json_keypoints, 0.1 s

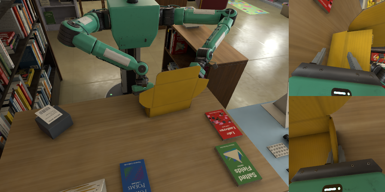R 650 -58 25, 46 2 -89, 9 -100 2, 9. L 603 225 83, 56 -56 -60, 7 -70 71, 69. Base. Camera 1338 -257 750, -71 20 -67, 25 97 3
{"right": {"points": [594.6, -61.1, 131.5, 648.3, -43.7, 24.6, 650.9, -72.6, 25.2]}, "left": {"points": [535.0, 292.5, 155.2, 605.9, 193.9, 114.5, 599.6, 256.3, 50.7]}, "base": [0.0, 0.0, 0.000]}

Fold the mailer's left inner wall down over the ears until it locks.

{"right": {"points": [588.8, -62.6, 116.8, 648.0, -51.2, 12.6, 650.0, -71.1, 13.5]}, "left": {"points": [558.8, 278.4, 158.4, 629.4, 179.8, 116.3, 622.4, 244.1, 52.3]}, "base": [-0.1, 0.0, 0.000]}
